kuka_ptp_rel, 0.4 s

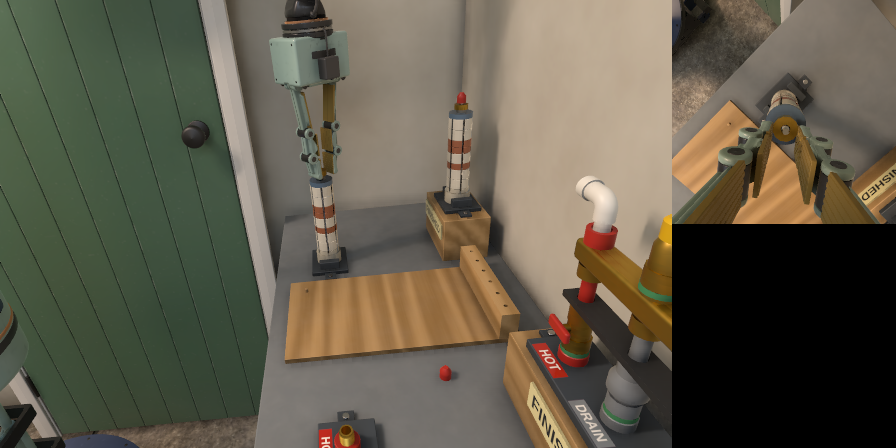R joints -20 41 109 0 29 -108, 722 246 243, 0 0 -100, 79 61 0, 26. Torso joints 220. Base. Camera 737 -580 534, 0 89 -46, 100 -5 -9

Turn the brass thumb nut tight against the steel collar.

PTP_REL {A1 0.03, A2 -0.28, A3 0.78, A4 0.24, A5 -0.30, A6 35.42}
GRIP(14.0)
